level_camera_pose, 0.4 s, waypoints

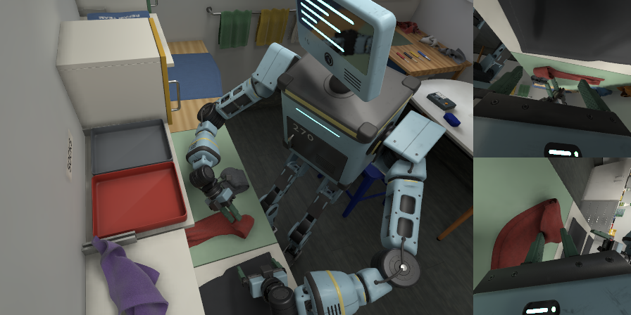R 87 964 536, 64 63 -44, 60 -77 -23, 32. L 158 933 344, -20 67 72, -96 0 -27, 110. Base. Camera 1012, 7 75 66, 100 -10 0
R522741384564563456560423477032 L540733336480567572404500473110 B500500500

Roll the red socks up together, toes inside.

R526738384540582459578446469040
